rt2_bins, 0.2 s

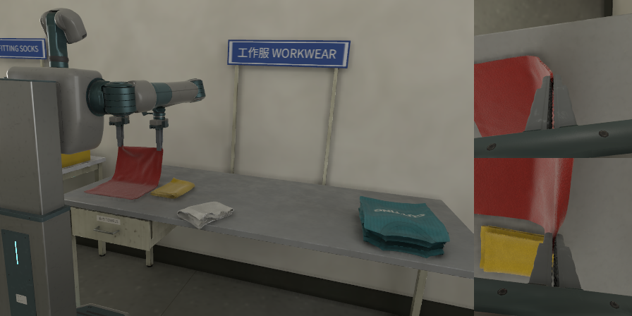R 671 -59 1009, 1 0 -100, 100 0 1, 4. L 672 197 1008, 1 0 -100, 100 0 1, 4. Base. Camera -934 -965 1375, 94 26 -22, 28 -96 5

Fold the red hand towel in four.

0 132 128 123 128 126 128 255 132 129 122 128 126 128 255 128 128 128
